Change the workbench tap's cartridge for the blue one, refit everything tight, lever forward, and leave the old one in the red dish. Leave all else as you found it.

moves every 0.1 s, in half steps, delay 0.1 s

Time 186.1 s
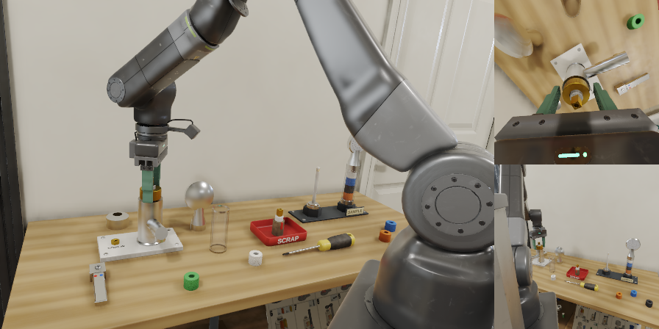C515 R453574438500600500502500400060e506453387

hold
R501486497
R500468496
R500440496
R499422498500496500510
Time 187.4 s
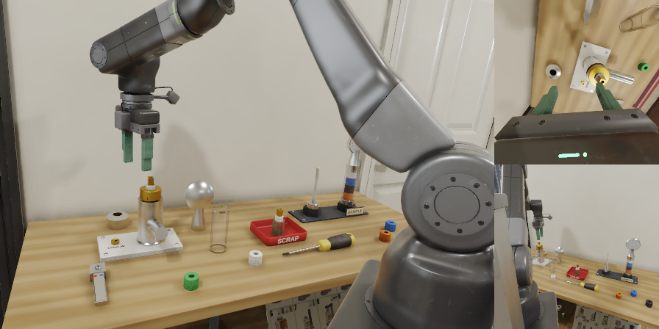C515 R441560447500600500578500437070e505454389

R454526533502398499500
R456526532501400502500
R461528530501410502500
R468532526500424500500
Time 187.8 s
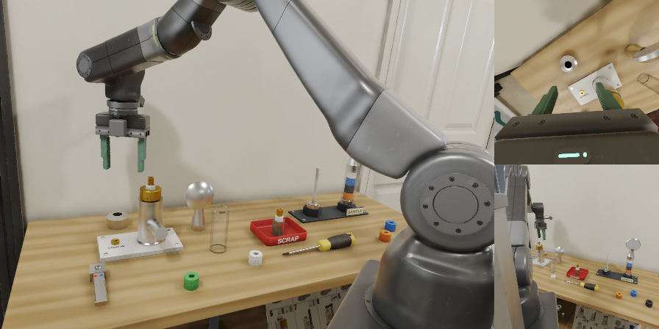C515 R431565455500600500600500506070e497465395

R477550517500444500500
R486570508500464500500
R495586503503484501500
R499590498503496501500
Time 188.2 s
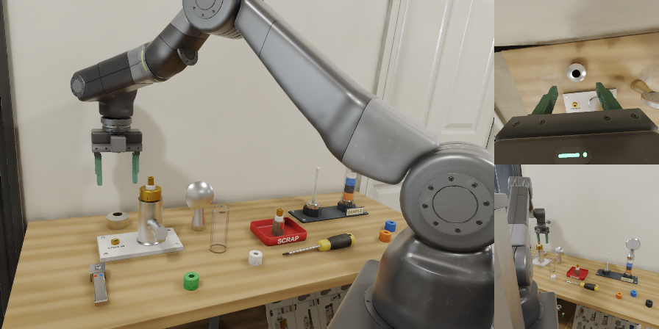C515 R427578459500600500591500542070e491476399

R503572496
R503544496
R501520497
hold
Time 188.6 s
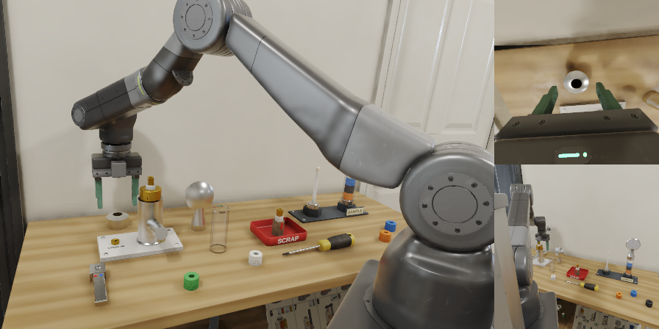C515 R427591459500600501591500542070e487483401

hold
hold
hold
R503506496
R503512496
